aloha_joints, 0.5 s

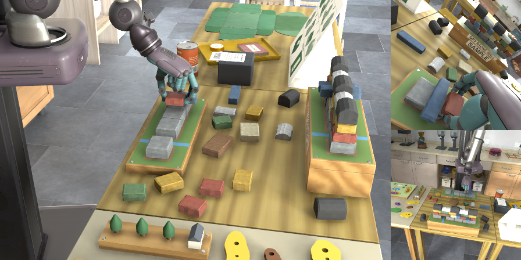R joints -16 32 -24 145 -8 -32 22, 378 -41 77, 0 0 -100, 97 -26 0, 40, tips 15 17 124, 24 72 125, 6 72 125, -10 43 56, -22 42 51. Torso joints 629. Base. Camera 332 -1174 627, 7 87 -49, 100 -8 0
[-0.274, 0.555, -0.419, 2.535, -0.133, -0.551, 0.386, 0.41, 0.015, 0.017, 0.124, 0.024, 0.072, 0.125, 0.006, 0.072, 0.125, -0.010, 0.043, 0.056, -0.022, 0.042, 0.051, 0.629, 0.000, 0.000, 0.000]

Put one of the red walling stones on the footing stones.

[-0.270, 0.619, -0.402, 2.526, -0.116, -0.603, 0.395, 0.26, 0.018, 0.049, 0.115, 0.022, 0.055, 0.121, 0.006, 0.055, 0.120, -0.010, 0.043, 0.056, -0.021, 0.042, 0.051, 0.629, 0.000, 0.000, 0.000]
